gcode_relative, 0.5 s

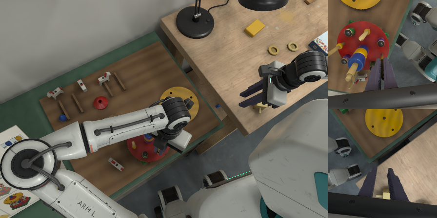R 368 -173 153, 13 23 -97, 87 -50 0, 28. L 295 159 118, -12 13 -98, -74 -67 0, 7. Base. Camera 177 234 871, 31 -17 -94, -31 -95 7

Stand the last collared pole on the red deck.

T2 G91 G1 X0.3 Y0.4 Z-11.9 A0.0 B0.0 C0.0 S0.0
